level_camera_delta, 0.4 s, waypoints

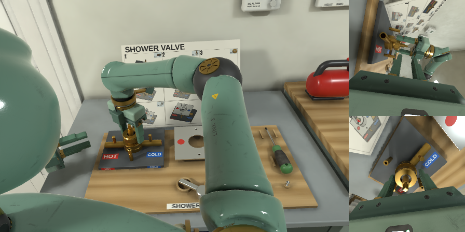R -157 520 571, 1 100 1, 79 0 -61, 62. L -284 484 514, 90 0 44, 0 -100 0, 26. Base. Camera 599, -3 62 78, 100 5 0

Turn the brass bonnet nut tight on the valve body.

R500500500499400499500 L500500500 B500500500
